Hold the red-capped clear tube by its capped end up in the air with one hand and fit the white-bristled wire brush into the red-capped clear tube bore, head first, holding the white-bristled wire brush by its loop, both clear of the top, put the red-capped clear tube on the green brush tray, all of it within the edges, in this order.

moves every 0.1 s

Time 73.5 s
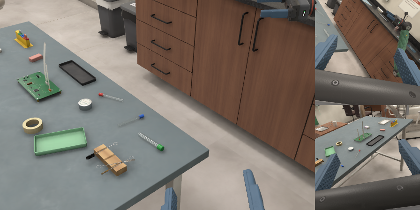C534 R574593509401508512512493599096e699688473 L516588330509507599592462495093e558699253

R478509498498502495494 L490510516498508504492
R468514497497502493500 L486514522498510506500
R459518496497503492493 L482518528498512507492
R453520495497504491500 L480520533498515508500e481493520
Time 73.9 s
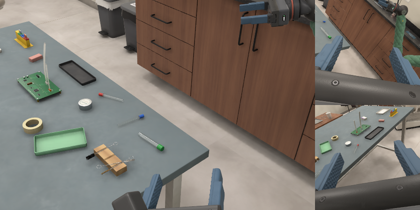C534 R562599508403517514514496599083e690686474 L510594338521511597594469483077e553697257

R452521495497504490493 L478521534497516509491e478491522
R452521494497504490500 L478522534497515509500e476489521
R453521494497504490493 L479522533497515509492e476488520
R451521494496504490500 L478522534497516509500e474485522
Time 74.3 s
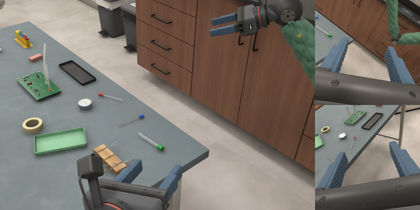C534 R540609506407532519519498598069e673684474 L500604353541519589590479462060e544693266

R452520495496504490493 L478521534497515509492e471477507
R452521495496504490500 L477522535496515509500e466470495
R452521494497504490494 L477523533496515509491e463464491
R453521494497504490500 L477522533497515509500e462461494
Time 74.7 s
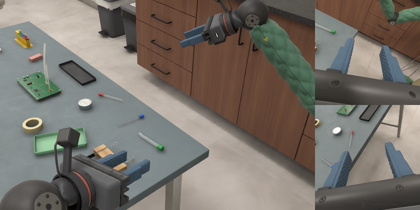C534 R519618504414546522524500597056e656679472 L490615367558529576581488443043e531682266

R452521495496504490493 L477522534497515509492e462459502
R453521496496504491500 L477522533497515509500e462456507
R453520495497504491493e463475499 L477521533497515510491e462452510
R452520493497503490500e470462515 L476522533497515510500e461448515
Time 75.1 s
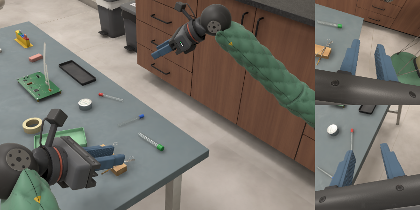C534 R495629501424561524531501595042e640671470 L478626384571541557564496424026e515663267

R453520495496504490493e471456518 L475522533497515509492e464449523
R454520496496504490500e469452515 L475522533497515509500e467450532
R453520495496504490497e463452507 L475522533497515510500e471450539
R454520495496504491500e459453499 L476522532497515510500e475453545
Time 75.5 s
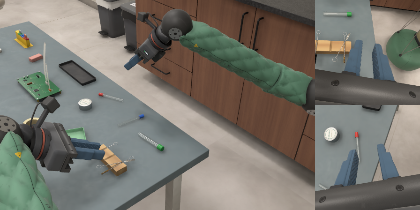C534 R474639499436573524536501593032e627652476 L467637397577552538545499411018e501642277

R456521495496503491500e457455492 L479521529498513509500e481459548
R461520496497503492500e457461484 L484521525498511508500e487466544
R466520497498502494500 L489522521498509507500e490471539
R475522498498502496500 L496522515499506505500e495483529
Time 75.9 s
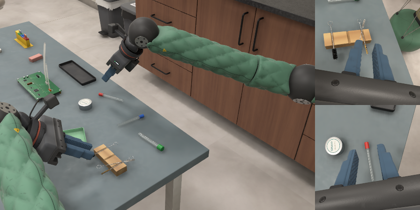C534 R458649497446580524540500592032e612637471 L460647407576560524530500405018e495627292

R481522499498501497500e474480483 L502521510499503503500
R488520501e482482490 L506519507500501502500
R494517503 L507516504
R498514502 L506511502500500501500
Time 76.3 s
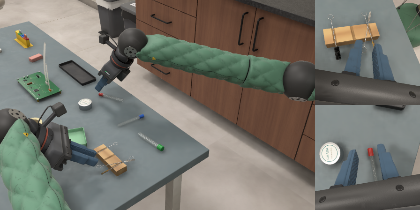C534 R452658498448582523540500591032e606632468 L461655410576561523529500404018e495628294

R499508501500500500500 L505507501
R500504500 L503503500
hold
hold
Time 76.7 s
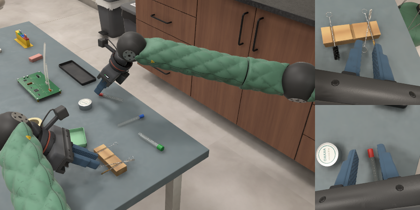C534 R452660498448582523541500591032e606633467 L462657410575562523529500404018e495629294

L502498500
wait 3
R503496500 L503497500
hold
L502497500
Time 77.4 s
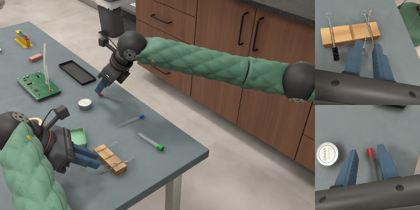C534 R452660498448582523541500591032e606633468 L462657410575562523529500404018e495629294

hold
hold
R501500500 L502500501
R500502501 L502503502
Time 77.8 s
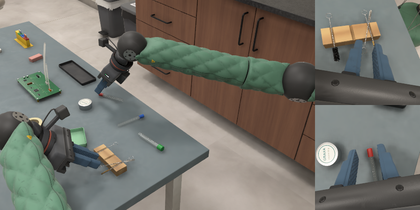C534 R452660498448582523541500591032e606633468 L462657410575562523529500404018e496629294

R499506502 L503506502
R499507502 L504508502
R500507502 L504507502500501500500
R500506502 L503506501
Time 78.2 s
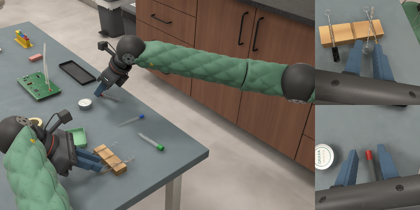C534 R451664499448582523541500591032e605633467 L463661411576561522528500404018e496630295

R500504501 L503504501
R500501499 L503502500
R501499499 L502500500
R502499500
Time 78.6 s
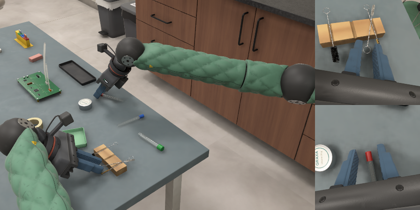C534 R451665499448582523541500591032e605633466 L464663411576561522528500404018e496631295

hold
hold
R502498500500500500497 L502498500500500500497
hold
hold
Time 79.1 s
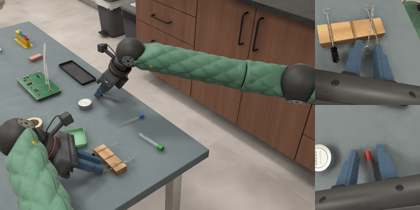C534 R451665499448582523541500591029e605633466 L464663411576561522528500404018e496631295

R501498499500500501497
L501498500500500500497
R502498500500500500497
L501498500500500500497
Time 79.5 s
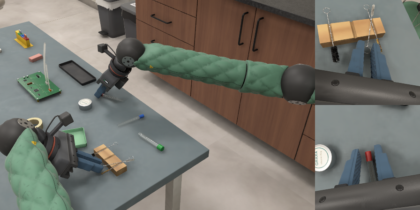C534 R451665499447582523541500591023e605634466 L464663411576561522528500404012e496631295

R502498500500500500497 L502498500
hold
R501498500500500500497
hold
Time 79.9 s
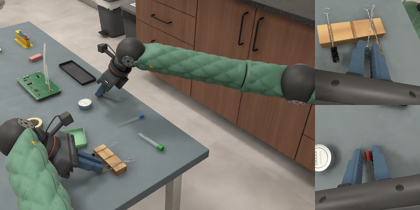C534 R451665499448582523541500591017e605634466 L464663411576561522528500404011e496631295

R502497499500500500497
hold
R502498500500500501497
hold
